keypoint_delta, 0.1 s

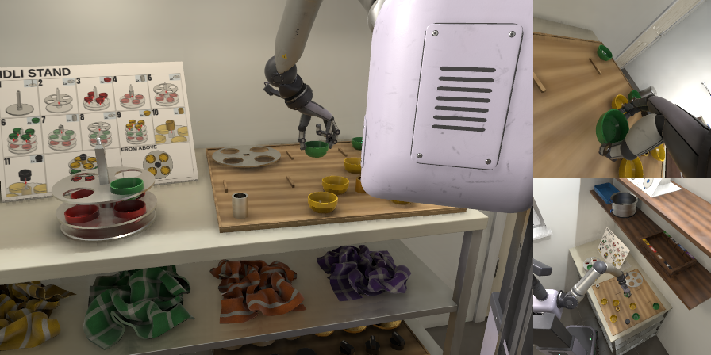R 118 298 1011, 0 100 0, 95 0 32, 54, tips 13 6 105, 20 73 105, 5 73 105, -8 35 51. Base. Camera 384, 0 35 94, 100 0 0

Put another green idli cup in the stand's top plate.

R450471476521500491479500509t500505500i500498500m500498500r500500500 B500500500
